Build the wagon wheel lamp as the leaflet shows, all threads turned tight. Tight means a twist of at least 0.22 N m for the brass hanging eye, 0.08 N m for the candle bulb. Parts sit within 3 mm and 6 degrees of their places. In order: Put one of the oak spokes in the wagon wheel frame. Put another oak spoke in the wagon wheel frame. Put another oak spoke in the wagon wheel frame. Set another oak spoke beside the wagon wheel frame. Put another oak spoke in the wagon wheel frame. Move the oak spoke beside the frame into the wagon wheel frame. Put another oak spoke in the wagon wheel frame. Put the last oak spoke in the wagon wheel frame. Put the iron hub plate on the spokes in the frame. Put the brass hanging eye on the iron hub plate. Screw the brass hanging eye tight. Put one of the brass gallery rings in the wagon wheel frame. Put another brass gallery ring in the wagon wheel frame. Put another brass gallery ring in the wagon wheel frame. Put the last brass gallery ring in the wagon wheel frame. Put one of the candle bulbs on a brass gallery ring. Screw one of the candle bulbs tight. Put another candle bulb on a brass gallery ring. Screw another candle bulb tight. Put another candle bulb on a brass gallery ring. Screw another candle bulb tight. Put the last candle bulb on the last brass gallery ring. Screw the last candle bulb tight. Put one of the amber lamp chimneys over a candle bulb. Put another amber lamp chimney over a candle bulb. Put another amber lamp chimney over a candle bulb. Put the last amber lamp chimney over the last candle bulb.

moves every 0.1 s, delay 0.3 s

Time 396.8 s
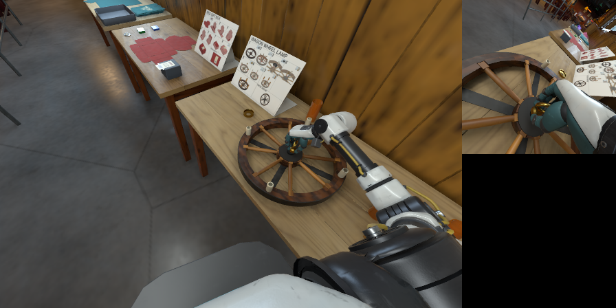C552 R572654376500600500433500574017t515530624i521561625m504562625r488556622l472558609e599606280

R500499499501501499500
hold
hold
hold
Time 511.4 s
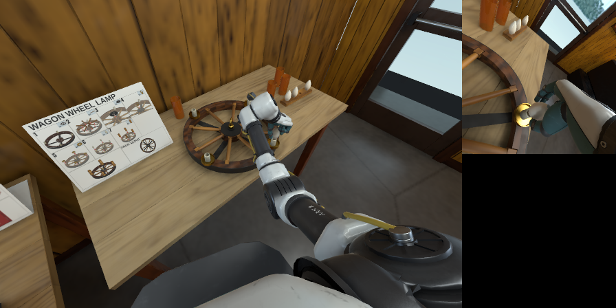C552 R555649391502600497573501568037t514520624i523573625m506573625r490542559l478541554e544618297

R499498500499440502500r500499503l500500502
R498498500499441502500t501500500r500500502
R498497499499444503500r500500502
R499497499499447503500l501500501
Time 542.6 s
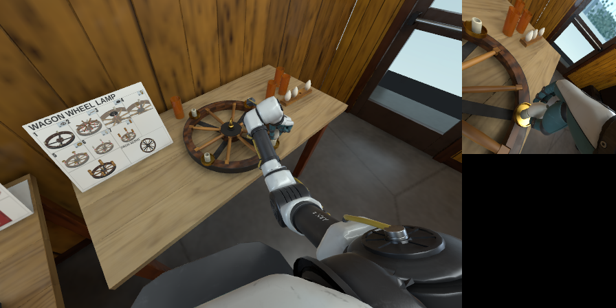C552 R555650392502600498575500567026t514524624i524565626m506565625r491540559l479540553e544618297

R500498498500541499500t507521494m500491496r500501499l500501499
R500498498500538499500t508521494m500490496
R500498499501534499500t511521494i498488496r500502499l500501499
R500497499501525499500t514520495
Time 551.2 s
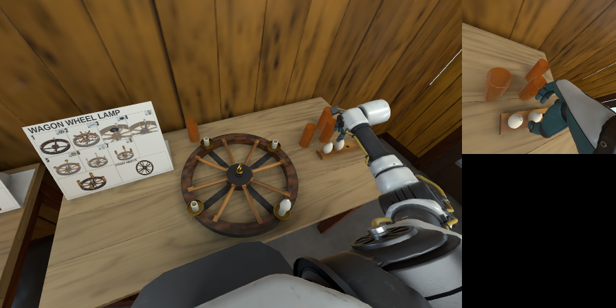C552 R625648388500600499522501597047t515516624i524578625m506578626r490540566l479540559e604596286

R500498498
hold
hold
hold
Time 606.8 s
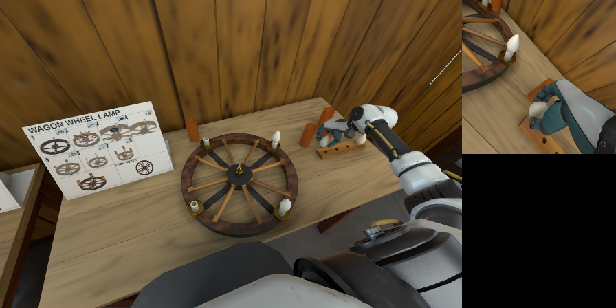C552 R602648379501600500441500581027t515525624i524567626m506567625r490540560l479540555e611589281

R450471480500471501500
R451473481500474500500
R456476483500479500500r500501499l500501499
R465480486499485500500
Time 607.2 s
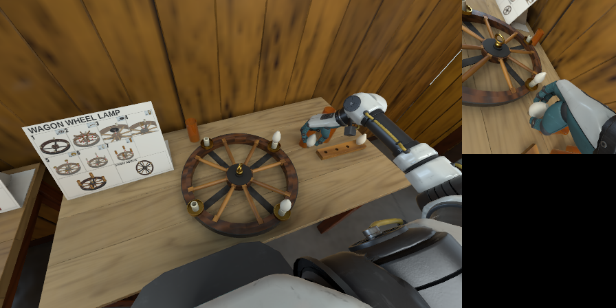C552 R580636369501600500411501546027t515524624i524567625m506566625r490541557l478541552e612586282

R477486491499491501500
R489493495t501508498i499495499m500498499r499502499
Rr499501500
hold
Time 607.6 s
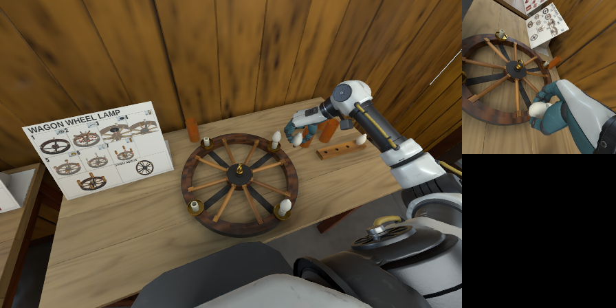C552 R564627363501600500402501521027t515524624i524567625m506566625r490542556l478542551e608591285

hold
hold
B497499505
B493497513
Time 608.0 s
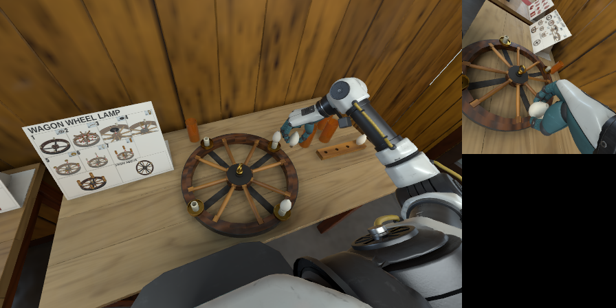C552 R563627363500600500402500519027t515524624i524567625m506567625r490543556l478542551e607591285

B488495522
B483493530
B478491539
B473489547
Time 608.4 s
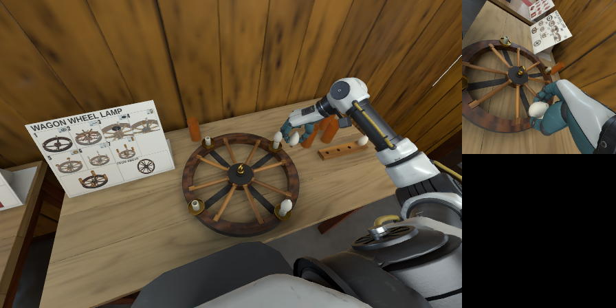C552 R563627362500600499402500519027t515524624i524567625m506567625r490543556l478542551e608591285

B470488555
R499498499 B466486562
B464484567
B461483571
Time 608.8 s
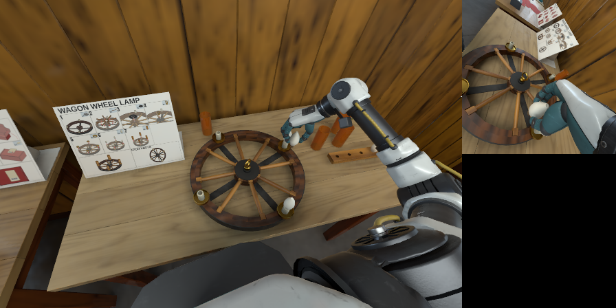C552 R563627362500600500402500519027t515524624i524567625m506567625r490543556l478542551e608590286

B460482574
B458481578
B457480580
B457480579
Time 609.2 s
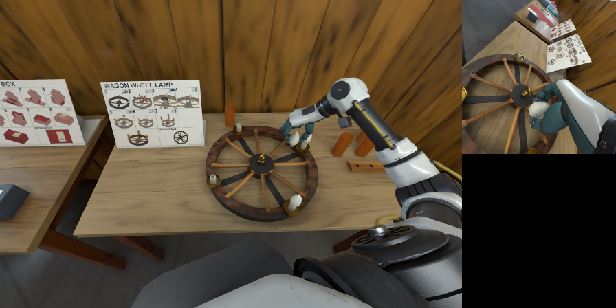C552 R563627363500600500402500519027t515524624i524567625m506567625r490543556l478542551e608591286

B457480579
B458481577
B460482575
B461483573
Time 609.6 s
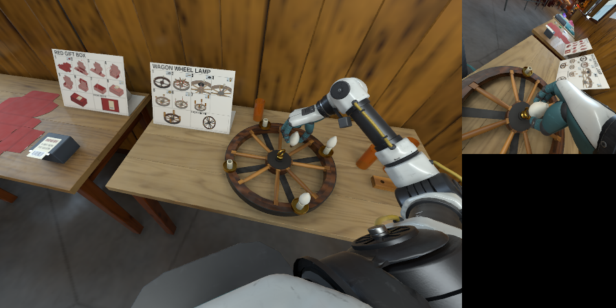C552 R563627363500600500402500519027t515524624i524567625m506567625r490543556l478542551e608591286

B464484567
B466485561
B470487555
B473489549
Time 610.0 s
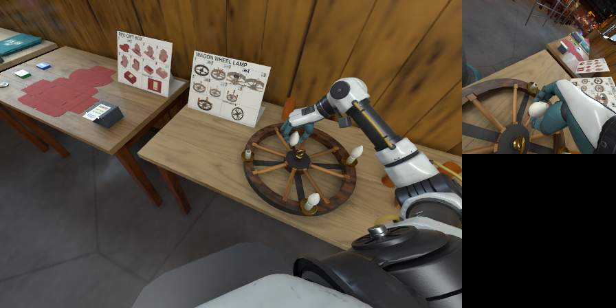C552 R563627363500600500402500519027t515524624i524567625m506567625r490543556l478542551e607591287

B478491540
B482493533
B487495524
B492497515
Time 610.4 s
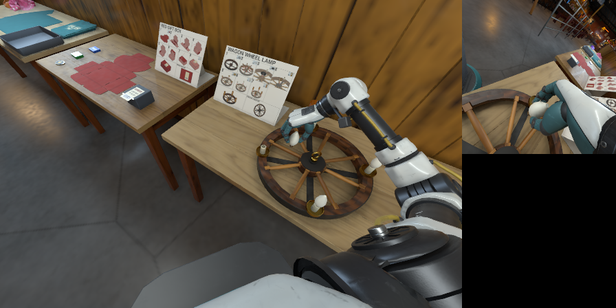C552 R563627363500600500402500519027t515524624i524567625m506567625r490543556l478542551e607591287

hold
hold
hold
R494506508500497500500 B500500501
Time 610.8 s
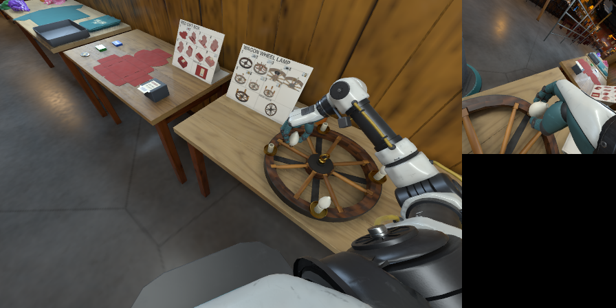C552 R562627363500600500402500519027t515524624i524567625m506567625r490543556l478542551e607591286

R490513516500494500500
R484521523500489500500
R481524527500486499500
R479525528500485499500i499493498
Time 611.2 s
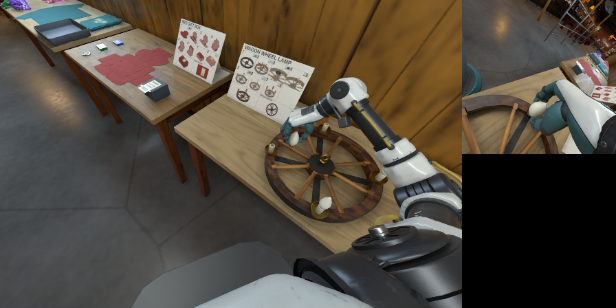C552 R562629365500600500401500517027t515524624i524567625m506567625r490543556l478542551e601597289

R480522526501486499500t501510498m500497499
R484518521501489500500t501511498i499492498m500496499
R489513515501492500500
R494507507
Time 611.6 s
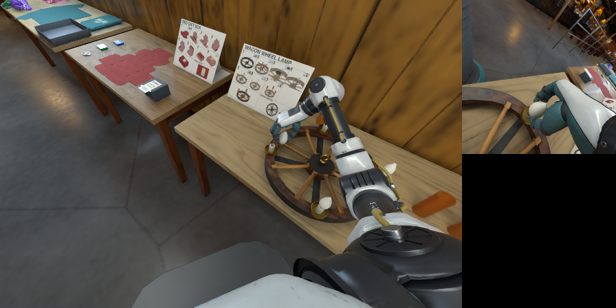C552 R555638375500600499400500499027t515524624i524567625m506567625r490543556l478542551e577604303

Rt501510498i499494498m500497499
R499498499500500499500t501508499i499495499m500498500
hold
hold
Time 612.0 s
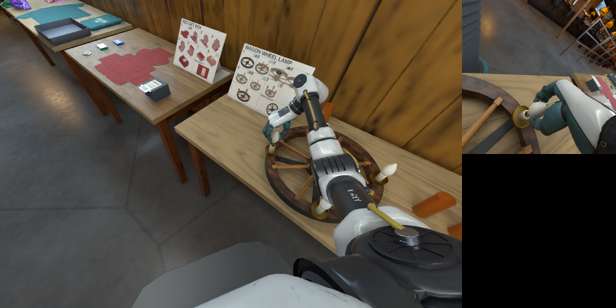C552 R551644381500600500401500489027t514524624i524566625m506566625r490543556l478542551e569602308

hold
hold
R500498498
R501498498
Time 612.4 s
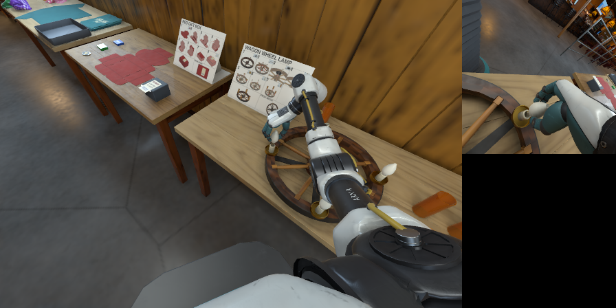C552 R551644381501600500401501489027t514524624i524567625m506567626r490543556l478542551e568601309

hold
hold
hold
R500498498
R500500498501500501500
